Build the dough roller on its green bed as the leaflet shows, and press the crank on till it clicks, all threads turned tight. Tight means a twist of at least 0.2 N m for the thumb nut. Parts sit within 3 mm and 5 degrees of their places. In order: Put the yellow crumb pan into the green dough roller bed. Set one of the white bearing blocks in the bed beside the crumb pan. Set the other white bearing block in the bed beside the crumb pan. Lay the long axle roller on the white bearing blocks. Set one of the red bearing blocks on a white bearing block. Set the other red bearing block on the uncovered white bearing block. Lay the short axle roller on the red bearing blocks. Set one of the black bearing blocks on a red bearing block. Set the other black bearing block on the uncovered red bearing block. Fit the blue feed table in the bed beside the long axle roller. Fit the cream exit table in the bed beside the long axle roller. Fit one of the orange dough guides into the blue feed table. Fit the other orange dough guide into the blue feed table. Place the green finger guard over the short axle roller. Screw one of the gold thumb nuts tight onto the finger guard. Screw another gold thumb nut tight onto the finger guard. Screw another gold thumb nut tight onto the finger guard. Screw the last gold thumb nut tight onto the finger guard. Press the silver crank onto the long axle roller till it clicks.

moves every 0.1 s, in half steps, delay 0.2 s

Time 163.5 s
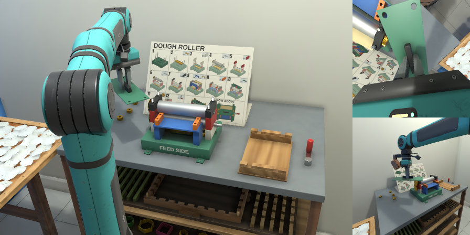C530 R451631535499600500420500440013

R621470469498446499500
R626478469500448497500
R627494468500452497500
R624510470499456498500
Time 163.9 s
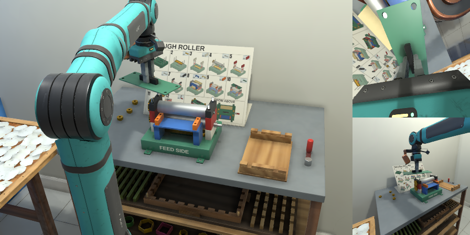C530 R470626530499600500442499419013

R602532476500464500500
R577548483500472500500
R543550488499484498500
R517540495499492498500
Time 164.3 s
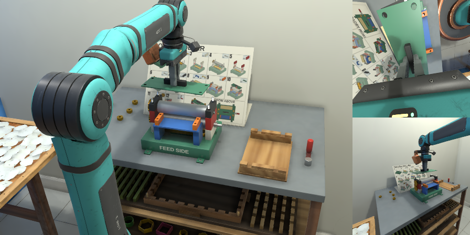C530 R490631525499600500464499407013

R501522497
hold
hold
hold
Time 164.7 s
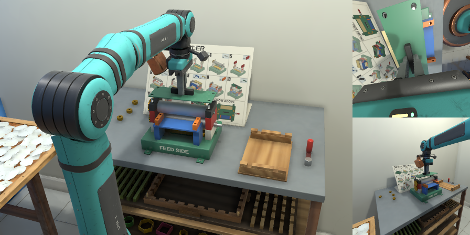C530 R492636525500600499467499406013

hold
hold
R497496499
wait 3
R497498499
R497502499502500499500
R497506499
R499508496
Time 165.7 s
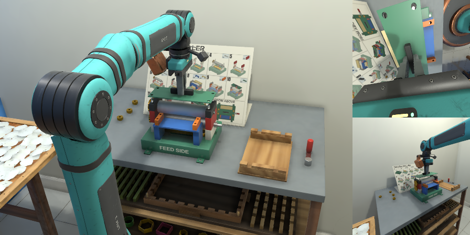C530 R492637525500600499467499406013

R499510496
R499510498
R499508498
R499508498
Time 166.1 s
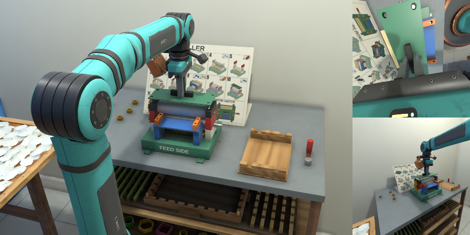C530 R492639525500600500467500406013

R499508498
R499508498
R499510498
R499510498
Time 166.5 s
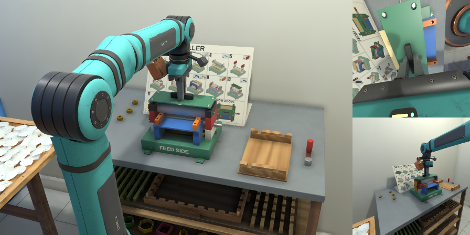C530 R492641525500600500467500406013

R497508499
R497504499
hold
R499500498500498500500
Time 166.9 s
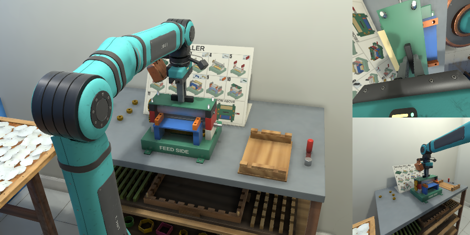C530 R492643525500600500467500406013

hold
hold
R499496498500500500500
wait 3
R499498498500500500510
R499498498500500500507
hold
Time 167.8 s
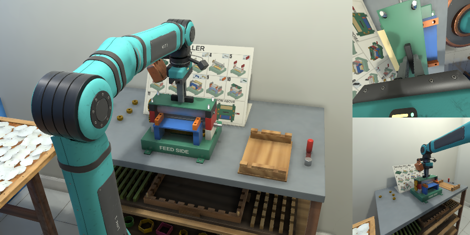C530 R492643525500600500467500405023

R497486499
R497468499
R481440507500496500500
R461418516500490500500
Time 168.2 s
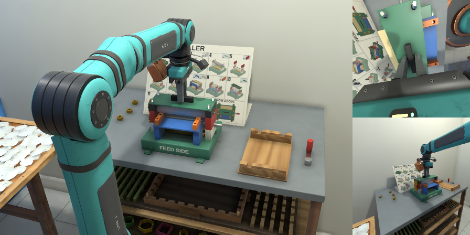C530 R492640525500600500467500405020

R426428538500482500500
R400458555500476500521
R382498569500470500500
R379522572500466500500
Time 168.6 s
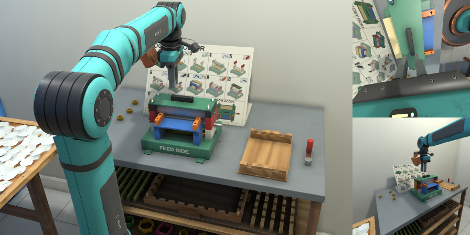C530 R480629531500600500477500403033

R385542570500462500500
R390554571500460502500
R394564569500460502500
R398570568502460502500
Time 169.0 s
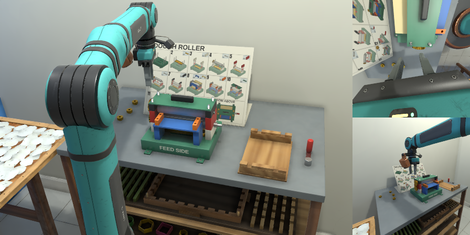C530 R459635545501600500500500400041

R404578566502462502500
R407588563502462502500
R415598561500464500500
R422604554500468500500
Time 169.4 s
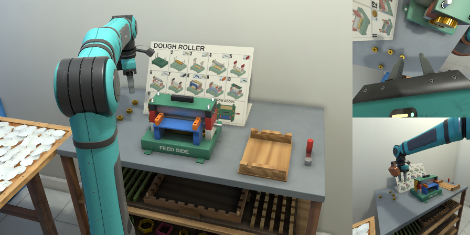C530 R441649558500600500525500403041

R438602543500474500500
R457592529501480503500
R477572514501488503500
R490548507502494501500
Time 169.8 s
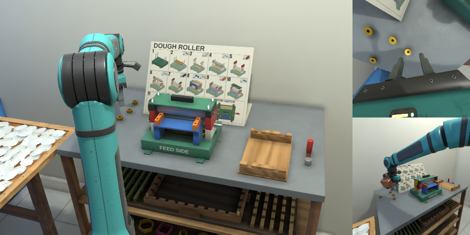C530 R429669566501600499542499409041

R497526501
hold
hold
hold
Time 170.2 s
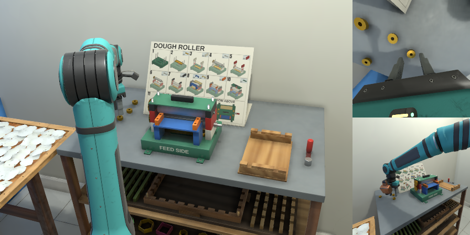C530 R427676567500600500544500410041

hold
hold
hold
R503498499
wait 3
R501506498
R501518498
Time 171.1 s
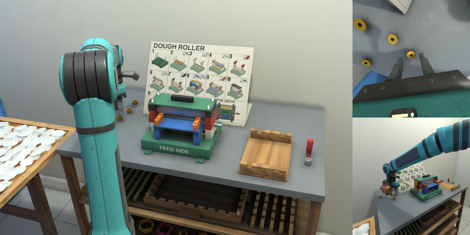C530 R428676568500600500544500410041

R501530498
R499534497499500502500
R499528497
R501518498
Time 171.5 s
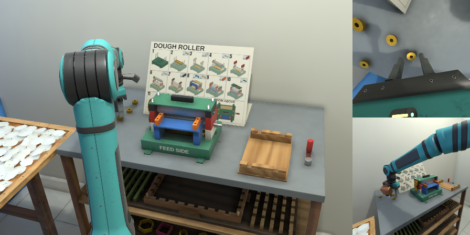C530 R428681567500600500544500410041

R501508498
hold
hold
R501498498500500500472
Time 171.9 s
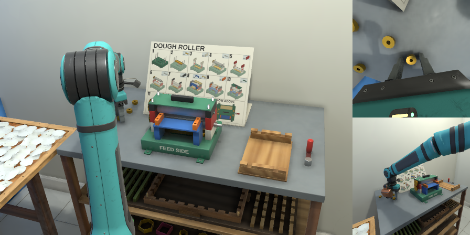C530 R428683567499600500544500410041

hold
hold
hold
hold
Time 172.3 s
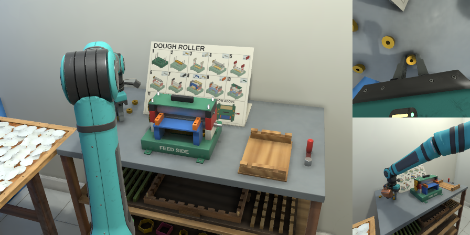C530 R428683567499600500544500410024

hold
R501478498
R502456496
R513420491500494500500
R527392482500488500500
R546374472500480500500
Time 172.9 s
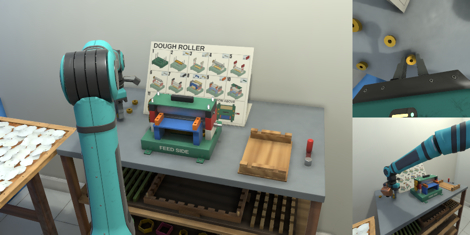C530 R429674567500600500546500411024

R559370461501474498500
R573376454501468498500
R578384448501466498500
R586392446500466500500
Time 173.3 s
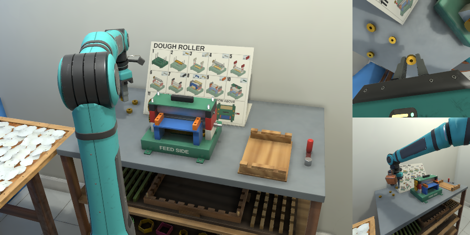C530 R440651560500600500561500421024

R592402441498468499500
R602416436499470499500
R606438431500472497500
R596474436501476499500
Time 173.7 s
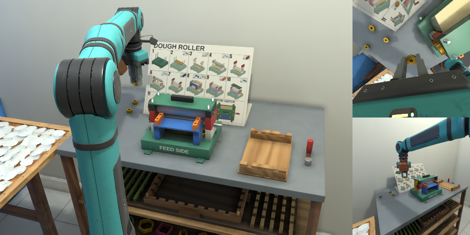C530 R455635550499600500574501433024

R577510445499482498500
R548532467499490498500
R521534485
R504522495
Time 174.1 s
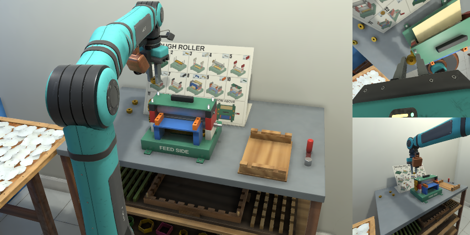C530 R470634540500600500582501443024

hold
hold
hold
hold
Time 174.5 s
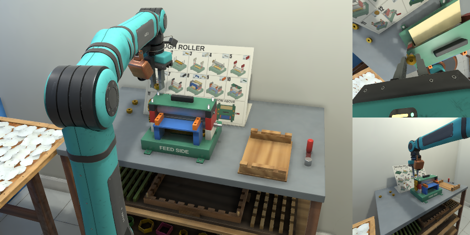C530 R471637540500600500582500443024

hold
hold
R498500497
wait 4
R502500499500498500500
R503504501
R502508499
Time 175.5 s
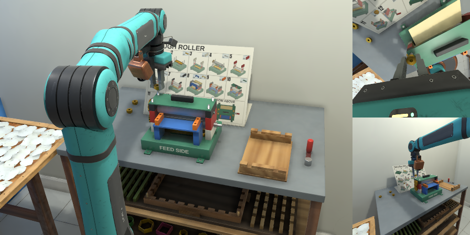C530 R471637540500600500583500444024

R500508500
R499508498
R499508498
R499508498
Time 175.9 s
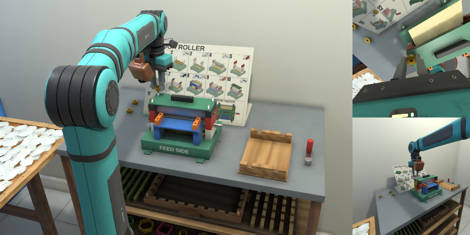C530 R471640540500600500583500444024

R499510498
R499510498
R501508497
R501504497
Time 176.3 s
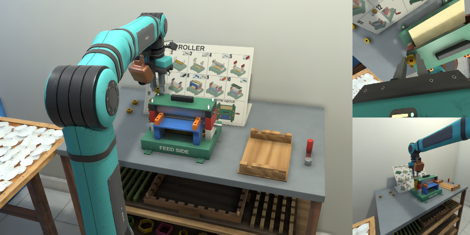C530 R471642540500600500583500444024

hold
hold
R499500498500544500500
R502500499500588500500
R502500499500618500500
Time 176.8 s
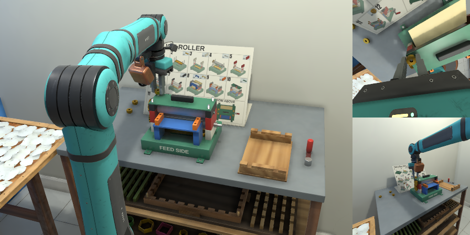C530 R471642540500600500579500438024

R501500499500622500500
R501500498500624500500
R501500498500624500500
R500500498500624500500
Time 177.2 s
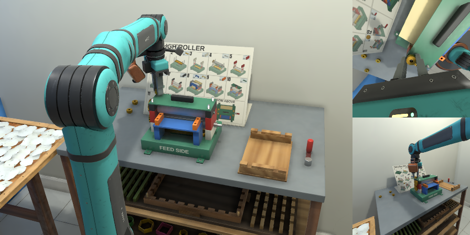C530 R471642540500600500524500403024

R502500500502624500500
R502500499502624499500
R502500499502624499500
R502500499502624499500
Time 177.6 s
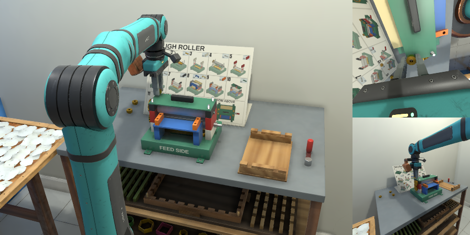C530 R471642539500600500447500415024

R501500498501624498500
R501500498501624498500
R503500499500624500500
R502500500500624500500
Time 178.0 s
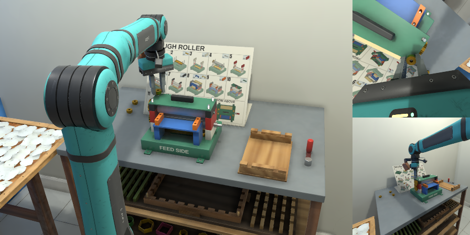C530 R471642539500600500402500478024

R502500500500624498500
R501500498499624498500
R501500497501624497500
R500500497499624498500
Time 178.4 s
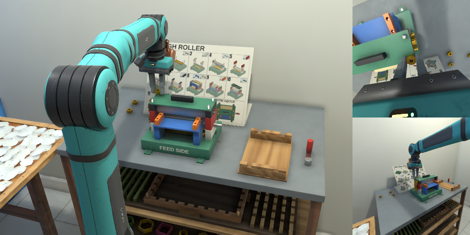C530 R471642540499600500422500562023

R501500498498624499500
R501500498498624499500
R501500498498624499500
R500500498500624500500
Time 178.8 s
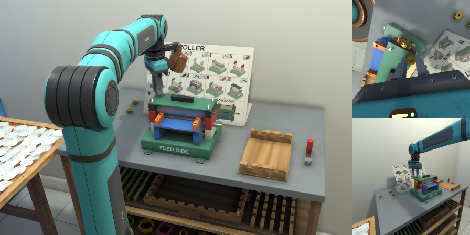C530 R471642540500600500480500598023

R500500498500624500500
R499500498498624501500
R500500500498624501500
R500500500498624501500
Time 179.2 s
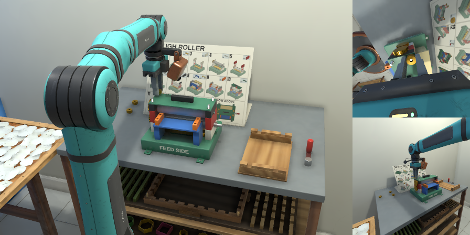C530 R471642540500600500564500577023

R500500500500616500500
R500500500500580500500
hold
hold
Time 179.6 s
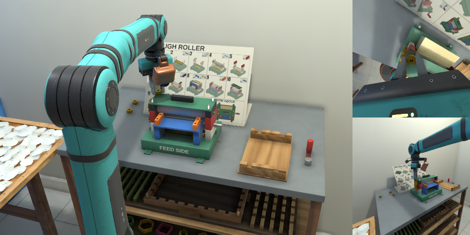C530 R471642540500600500599500517023

R500500500500502500500
hold
hold
R500498498
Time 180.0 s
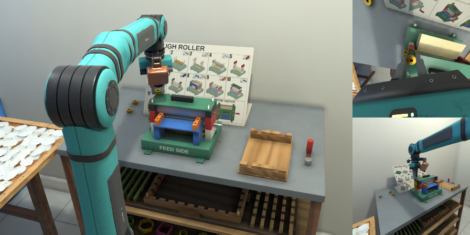C530 R471642540500600500599500512023

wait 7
R500498498500500500510
R500498498500500500509
hold
hold
hold
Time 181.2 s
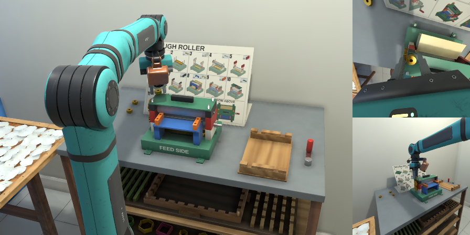C530 R471642540500600500599500512032

R498498498500472500500
R500500498500430500500
R500500498500396500500
R501498498500380500500
R501498498500378500500
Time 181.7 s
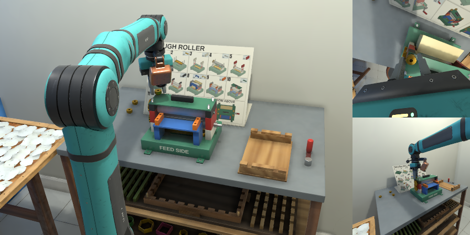C530 R471643540500600500588500547032

R500498497500376500500
R500498497500378500500
R499498498500378500500
R499496498502378499500
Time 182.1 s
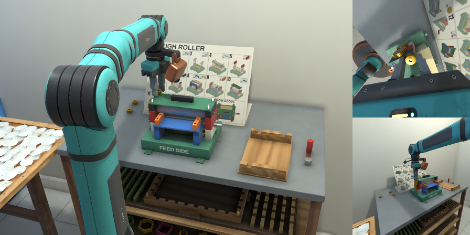C530 R471643540500600499528501596032

R500498498502376500500
R498498498502376500500
R499498497500378500500
R498498499500378500500
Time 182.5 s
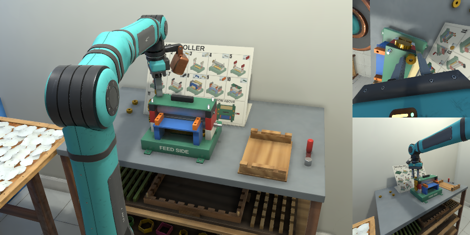C530 R471643540500600500460500592032

R500496497500378500500
R500498497500376500500
R501498497500378500500
R499498498500378500500
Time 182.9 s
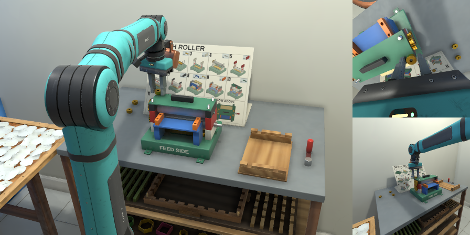C530 R471643540500600500406500535032

R500498500500378500500
R498496498500376500500
R499498497500376500500
R499498497500378500500
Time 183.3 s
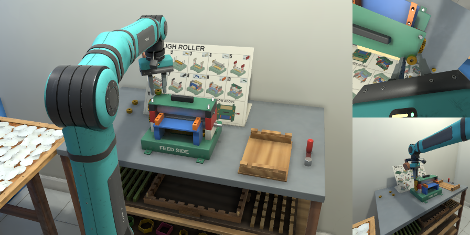C530 R471643540501600500409501458032

R500498500499378501500
R500498500498378501500
R499498498500378500500
R499498496500378500500
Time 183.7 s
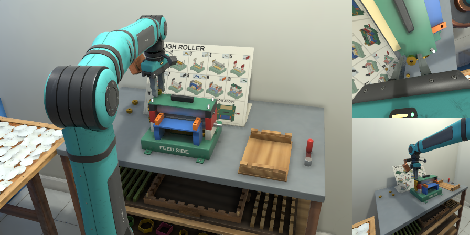C530 R471643540500600500476500403032

R500496498500376500500
R500498500500376500500
R500498500500378500500
R499498497500406500500
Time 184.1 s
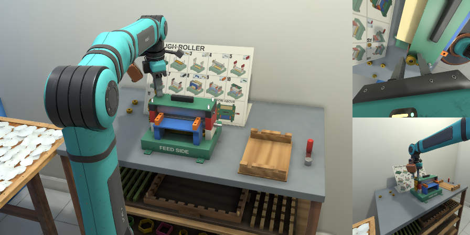C530 R471643540500600500545500410032

R500496497500448500481
R499498498500510500500
R499498498500568500500
R500498497500606500500
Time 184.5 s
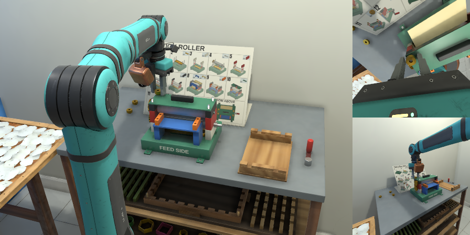C530 R471643540500600500581500442023

R500498497500620500500
R500498497500624500500
R499498497500624500500
R500498498500624500500
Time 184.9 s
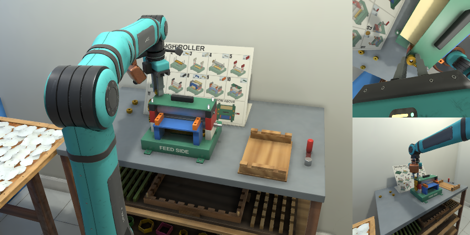C530 R471643540500600500532500405023

R500498498500622500500
R500498500500622500500
R500498500500622500500
R500498500500624500500
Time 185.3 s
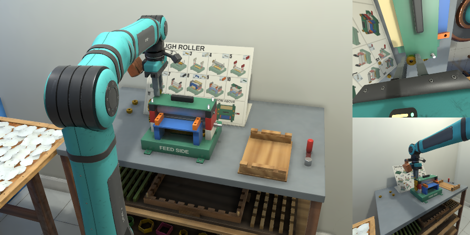C530 R471643540500600500454500411023

R500498500500624500500
R500498500500622500500
R502498501500622500500
R502498500500622500500
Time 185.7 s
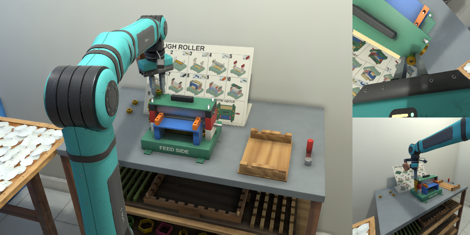C530 R471643539500600500404500471023

R502498500502624500500
R502498502502624500500
R503498501502622499500
R503498501502622499500
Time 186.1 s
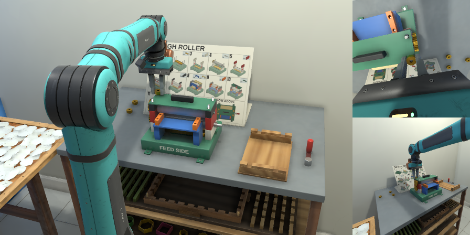C530 R471643539500600500412500548023

R503498500501622499500
R503498499500624500500
R504498500500624500500
R504498499500624500500
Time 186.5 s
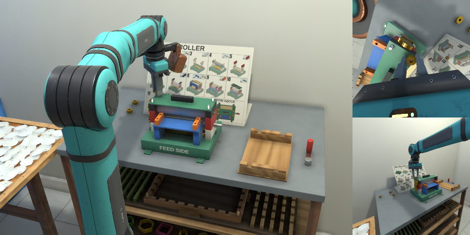C530 R471643540500600500473500596023

R504498498500622498500
R504498499500622498500
R504498498499622498500
R503498498500624500500
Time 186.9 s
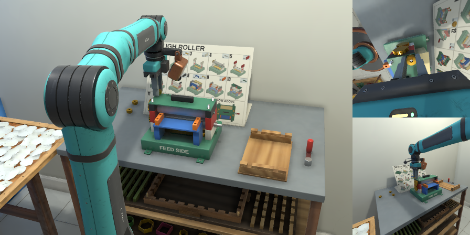C530 R471643540500600500550500587023

R503498497500622500500
R504498498500596500500
R503498497498552499500
hold
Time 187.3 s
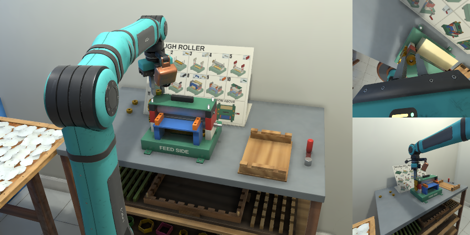C530 R471643540500600500597500526023

hold
R502498496500500500500
hold
R500498498
hold
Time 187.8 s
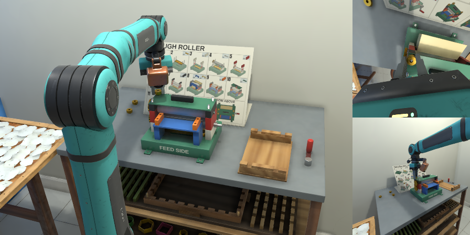C530 R471643540500600500599500511023

hold
hold
hold
R500498498500500500500
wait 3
R500498498500500500510
R500498498500500500509
hold
hold
R498498498500486500500
